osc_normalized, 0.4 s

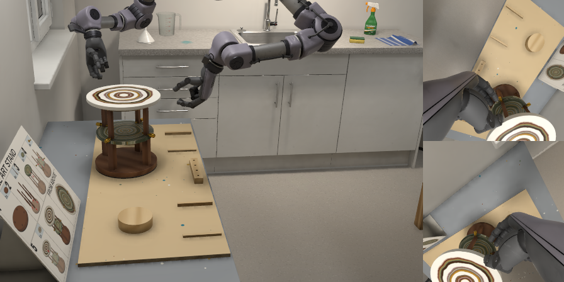R 367 -194 1113, 25 90 -36, -8 -35 -93, 27, tips 15 26 125, 22 68 125, 5 68 126, -11 40 66, -27 38 60. L 308 208 1112, 51 -78 -36, 18 -32 93, 27, tips 15 -26 124, 22 -67 125, 5 -67 126, -11 -40 66, -27 -38 59. Base. Camera 1295 1433 1629, -62 -67 -39, -74 67 3

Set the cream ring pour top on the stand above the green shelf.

done
